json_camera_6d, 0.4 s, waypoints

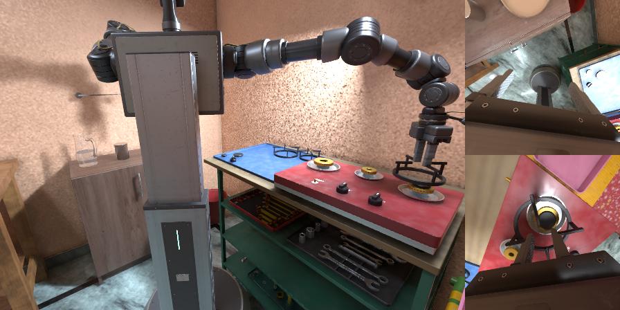R 622 19 703, 3 95 30, -13 30 -94, 34. L -411 -365 1341, 2 95 30, 100 -3 2, 110. Base. Camera 436, -2 -95 -30
{"right": {"position": [0.622, 0.019, 0.703], "rotation": [0.991, 0.013, -0.133, -0.130, 0.302, -0.944], "gripper": 0.034}, "left": {"position": [-0.411, -0.365, 1.341], "rotation": [-0.028, -0.299, 0.954, 0.999, -0.032, 0.019], "gripper": 0.110}, "base": [0.000, 0.000, 0.000]}

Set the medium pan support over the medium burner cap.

{"right": {"position": [0.628, 0.049, 0.696], "rotation": [0.991, 0.012, -0.134, -0.132, 0.297, -0.946], "gripper": 0.040}, "left": {"position": [-0.411, -0.364, 1.342], "rotation": [-0.028, -0.298, 0.954, 0.999, -0.032, 0.019], "gripper": 0.110}, "base": [0.000, 0.000, -0.001]}
